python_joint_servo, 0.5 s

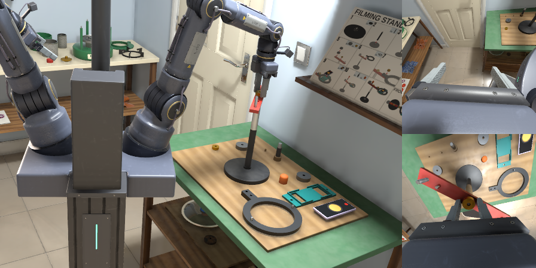R joints 56 -4 -6 96 -10 70 16, 192 -554 1133, 0 0 -100, -97 -23 0, 39. L joints 7 -14 -8 121 32 54 76, 370 204 1193, 46 -61 -64, -87 -45 -20, 110. Torso joints 586. Base. Camera -1337 -54 1717, 88 -17 -44, -14 -98 10
right.servo_j([0.975, -0.074, -0.113, 1.677, -0.177, 1.226, 0.283])
right.gripper.move(0.039)
left.servo_j([0.126, -0.248, -0.134, 2.115, 0.561, 0.946, 1.334])
left.gripper.move(0.110)
torso.move(0.586)
base.move(0.000, 0.000, 0.000)

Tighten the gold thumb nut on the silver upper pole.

right.servo_j([0.907, -0.073, -0.176, 1.675, -0.180, 1.231, -0.767])
